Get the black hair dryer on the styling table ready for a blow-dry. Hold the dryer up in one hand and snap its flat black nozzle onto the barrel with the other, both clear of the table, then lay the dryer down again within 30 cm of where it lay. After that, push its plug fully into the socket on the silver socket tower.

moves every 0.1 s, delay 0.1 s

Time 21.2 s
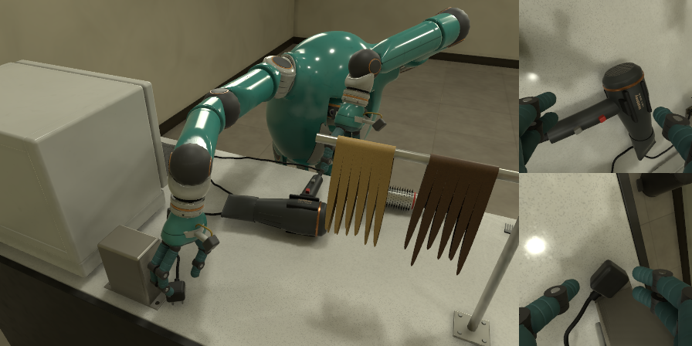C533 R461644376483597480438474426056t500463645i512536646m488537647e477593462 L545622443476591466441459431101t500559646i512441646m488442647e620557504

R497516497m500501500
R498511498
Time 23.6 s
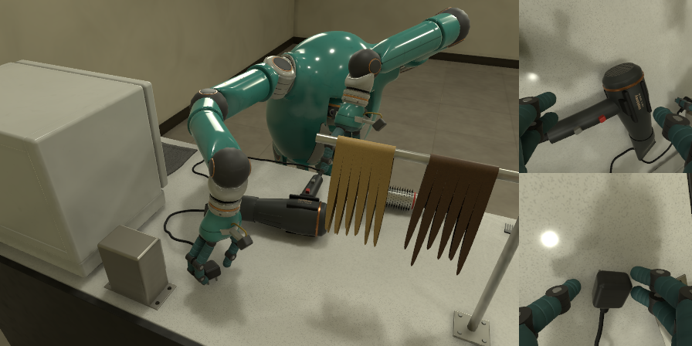C533 R475648388480598494429481432050t500466645i512533647m488534647e469595466 L545622443476591466441459431101t500559646i512441646m488442647e620557504

R499499498510511502500t500505500i500495500m500495500
R500499499506507501500t500505500i500495500m500495500
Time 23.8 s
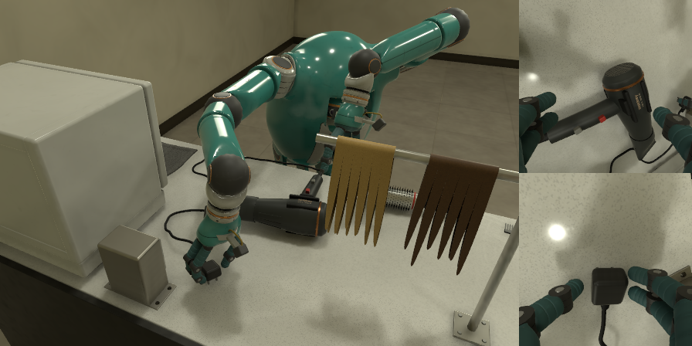C533 R475648388479598504423486438044t500469645i512530647m488531647e478595461 L545622443476591466441459431101t500559646i512441646m488442647e620557504

R499499500502503501500t500505500i500495500m500495500
Rt500505500i500495500m500495500
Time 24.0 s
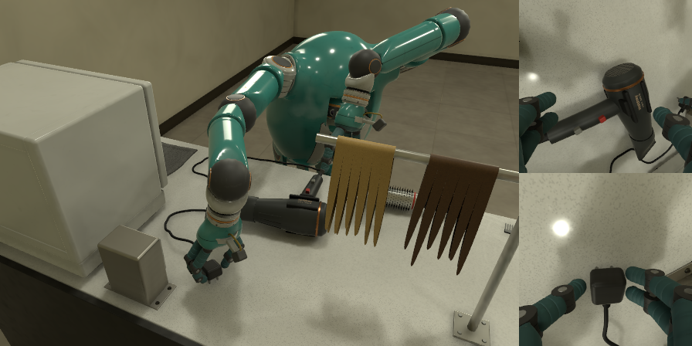C533 R475647388479597508420488441039t500472645i512528647m488528647e486595458 L545622443476591466441459431101t500559646i512441646m488442647e620557504

Rt500505500i500495500m500495500
Rt500499500i500499500m500494500
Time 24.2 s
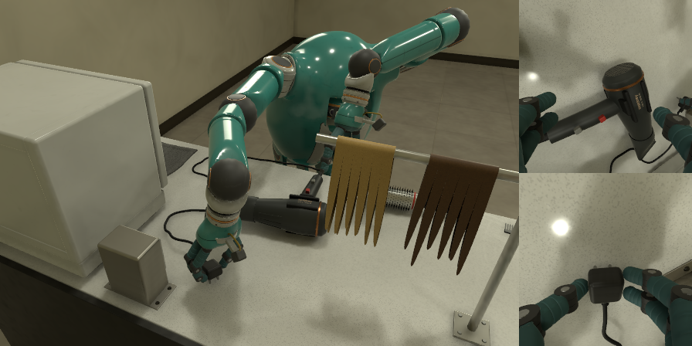C533 R474647388479597508420487441034t500474645i512526647m488525647e487595458 L545622443476591466441459431101t500559646i512441646m488442647e620557504

Rt500510497i500492498m500492498
R500501500t500524491i500482494m500483494
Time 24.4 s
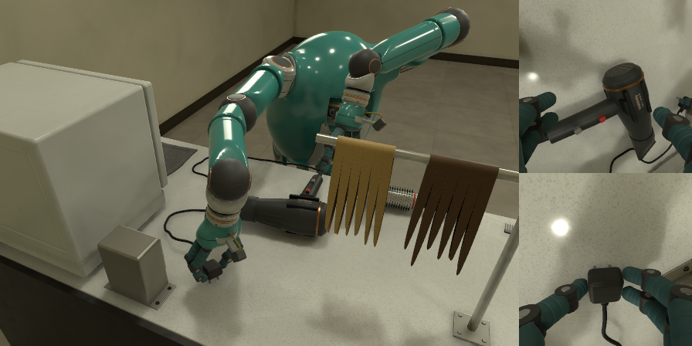C533 R474647388478597508420487441034t500474646i512525647m488524647e487595458 L545622443476591466441459431101t500559646i512441646m488442647e620557504

R500500500t500535482i500474489m500474489
R501496502t500535482i500474489m500474489
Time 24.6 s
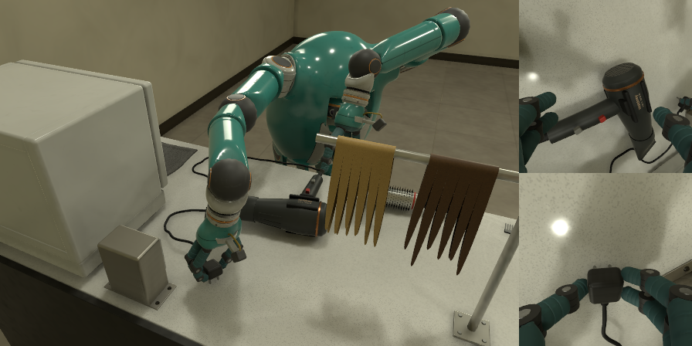C533 R475648388478597508420487441030t500476645i512524646m488523647e487595458 L545622443476591466441459431101t500559646i512441646m488442647e620557504

R503489505i500473489m500473488
R505481510
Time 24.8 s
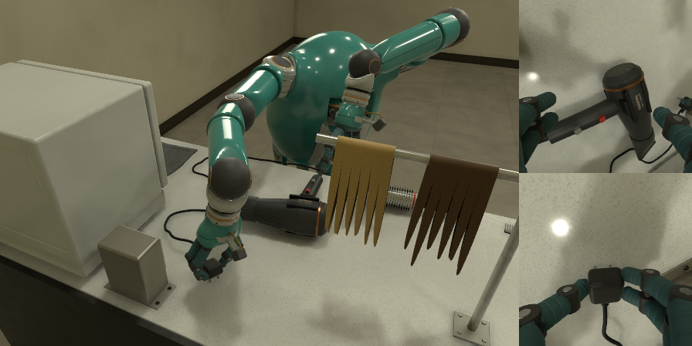C533 R475646388478597508420487441030t500477645i512524646m488523647e486595458 L545622443476591466441459431101t500559646i512441646m488442647e620557504

R506474514499501500500
R502474515495504500500
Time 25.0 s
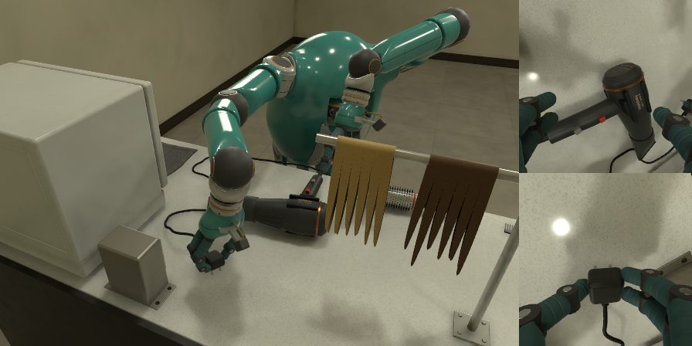C533 R476642391478597507420487441029t500477645i512524646m488523646e482593460 L545622443476591466441459431101t500559646i512441646m488442647e620557504

R497478517489507499500
R492484518484510498500
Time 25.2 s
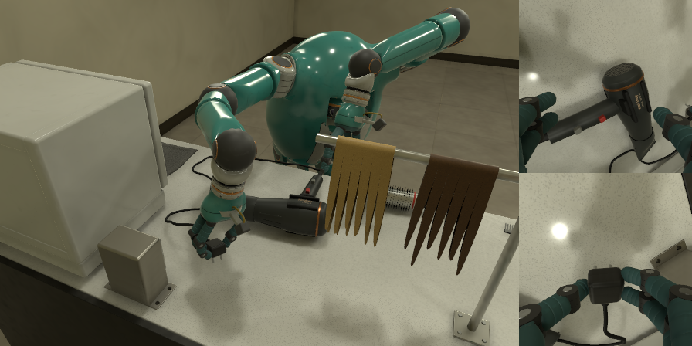C533 R477636394479598503418484445029t500477645i512524646m488523646e475590463 L545622443476591466441459431101t500559646i512441646m488442647e620557504

R487493516479513498500
R483500514476516498500
